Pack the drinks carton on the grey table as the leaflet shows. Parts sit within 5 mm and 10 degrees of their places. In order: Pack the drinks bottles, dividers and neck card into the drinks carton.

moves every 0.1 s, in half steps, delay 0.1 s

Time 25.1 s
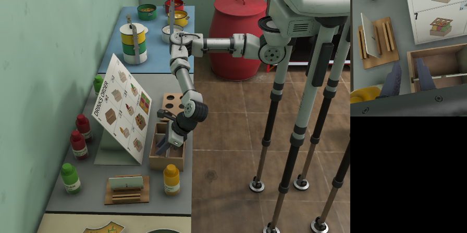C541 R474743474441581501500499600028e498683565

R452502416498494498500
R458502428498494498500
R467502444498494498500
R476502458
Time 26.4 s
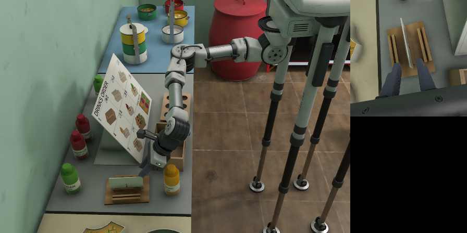C541 R461745453443582497494500600028e499686545

R472538498
R474538498
R478530499500500502500
R482524500
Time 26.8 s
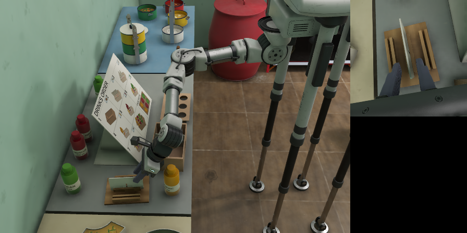C541 R455753452443582497494500600028e500690543

R488518499
R492512500
hold
hold
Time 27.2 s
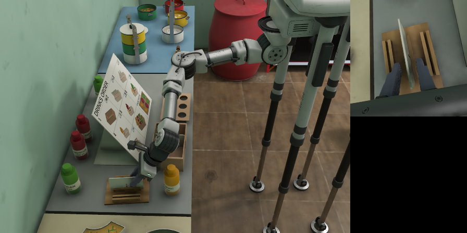C541 R452757452443582496494500600028e500692542

R500500500500500500472
hold
hold
hold
hold
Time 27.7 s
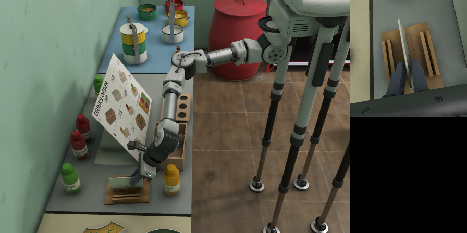C541 R452757452443582496494500600007e500692542

hold
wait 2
R500490500
R500478500
R502462502
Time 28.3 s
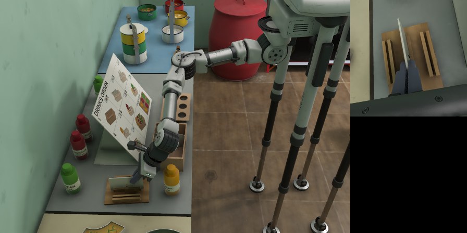C541 R452756452443582496494500600002e500692542

R505452505
R515446515500502500500
R527444528500504500500
R541450546500506500500
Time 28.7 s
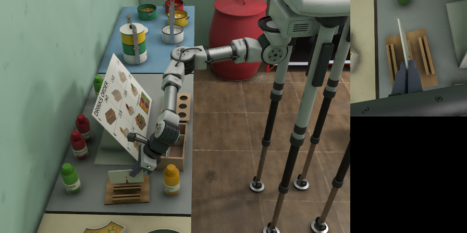C541 R454747454442582496494500600002e499687545

R553458556500506500500
R563470567500506498500e497468563
R568476574500508498500e499474563
R572480577502508498500
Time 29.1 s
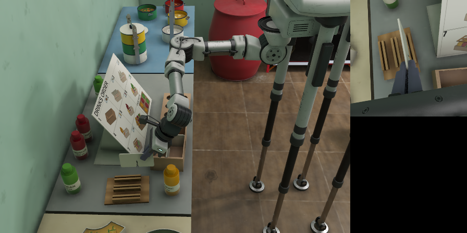C541 R464738465442582498498501600002e498681557

R572480575502508500500
R570486574500508500500
R565492569500508498500
R553500556500506498500
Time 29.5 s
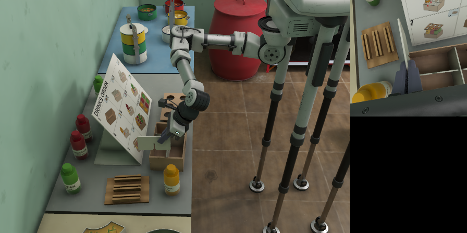C541 R479733482442581502503500600002e498677570

R540510543500506500500
R527518528
R515520515
R507514506
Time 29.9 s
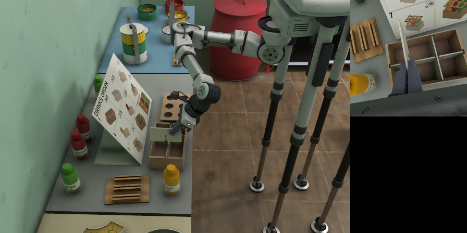C541 R488735492442582504507501600002e499678577

hold
hold
hold
R500506500502502498500
R498514500
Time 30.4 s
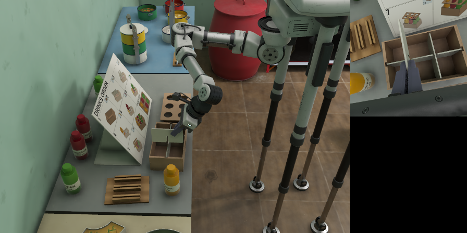C541 R489737492442582504507500600002e499678577

R498524500
R500530500
R500538500
R500546500
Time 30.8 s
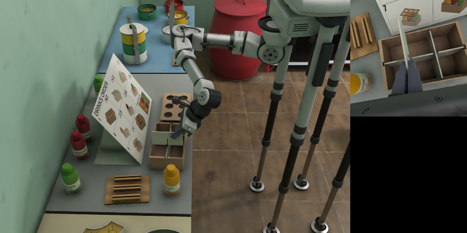C541 R489741492443582505508499600002e499681576

R500552500
R500554500
R500546500
R500538500
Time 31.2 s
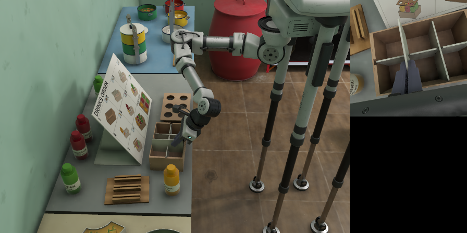C541 R489752493443582505508499600002e499686575

R502526500
R500514498
R500506500
hold
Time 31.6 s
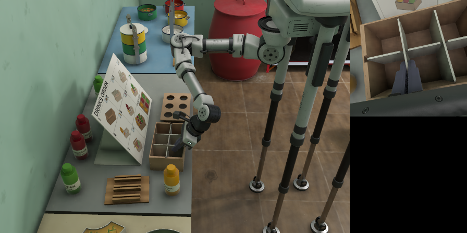C541 R489758492443582505508499600002e499689574

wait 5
R500500500500500500516
hold
hold
hold
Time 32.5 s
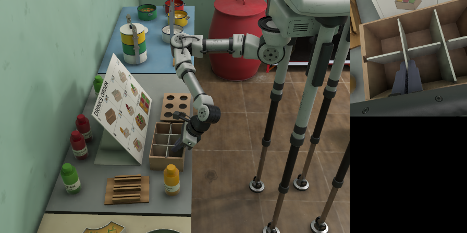C541 R489758493443582505508499600002e499689574

hold
hold
R500496500
R502488498
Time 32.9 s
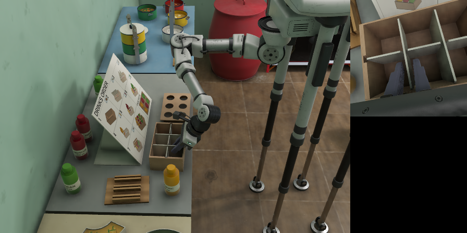C541 R489758493443582505508499600018e499689574

R504476499
R507464497
R508452491500496500540
R509446479500492500540
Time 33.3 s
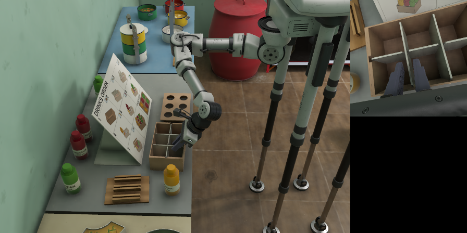C541 R490753492443582505508499600018e499687574

R507442467500486500540
R506446452500480500538
R505452440500474500500
R505462428500468500500
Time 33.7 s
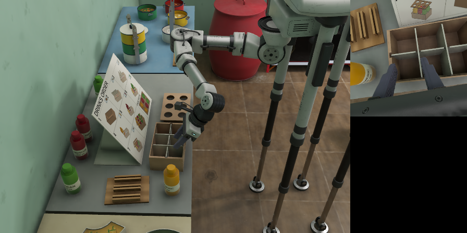C541 R492741485443582500498499600051e498681571

R505468421500466500500
R505470417498464500500
R507472422498466500500
R506476432500470500500
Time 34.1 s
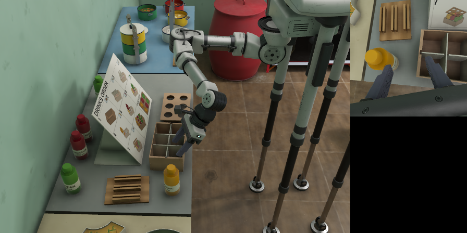C541 R493734469445582486474499596060e498678563

R506480444500474500500
R503484456498480500500
R502490470498488500500
R501496486500494500500
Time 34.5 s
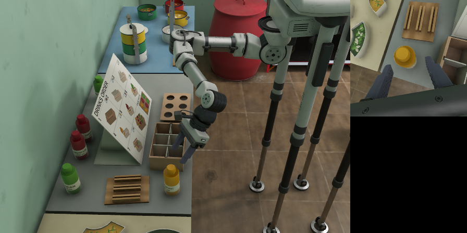C541 R494730457449582475456500590060e498676558

R501498496
hold
hold
R492512498
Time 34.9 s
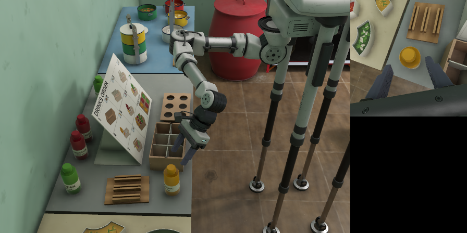C541 R495729454450582474453500588060e498676557

R487524495498500502500
R480536490
R476542487
R476542487
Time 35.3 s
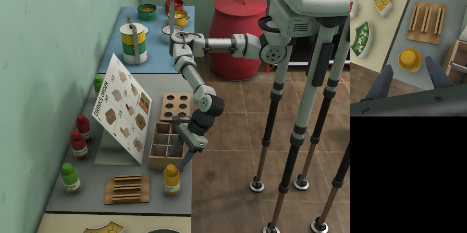C541 R492733453449582473453500588060e498678556

R478536489500498500500
R483524492
R491514494
R497506497
